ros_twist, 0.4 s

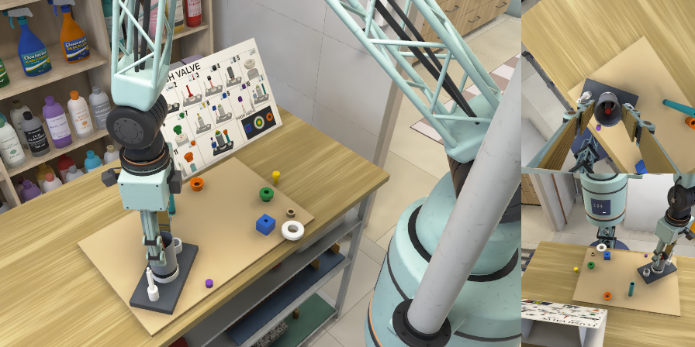R 499 371 135, 0 0 -100, 72 -69 0, 66. Camera -122 676 946, 53 -52 -67, -68 -74 3

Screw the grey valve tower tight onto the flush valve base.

twist: {linear: {x: 0.002, y: 0.003, z: 0.000}, angular: {x: 0.00, y: 0.00, z: 0.06}}
gripper: {position: 0.066}
